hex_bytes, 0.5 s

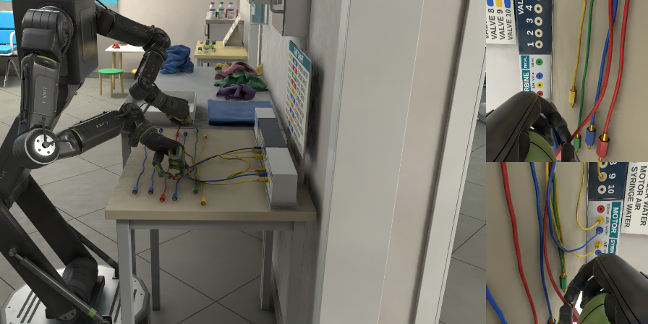R -173 563 1386, 21 69 -69, 95 3 32, 0, tips 18 36 106, 19 55 108, 7 44 63, -10 43 57, -22 41 51. L -201 554 1899, 19 71 68, -96 -1 27, 0, tips 17 -36 107, 19 -54 108, 6 -45 63, -10 -43 56, -22 -42 51. Base. Camera 597, 1 34 94, 100 -3 0

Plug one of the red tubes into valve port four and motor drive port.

7EF9596F35ED7D752AFFF8008008008008008008007FF8218017EE81A80580081E85B64469BB0B83BB54FFF8048198047F97EB80680080E82380181A8217F9811825800800800
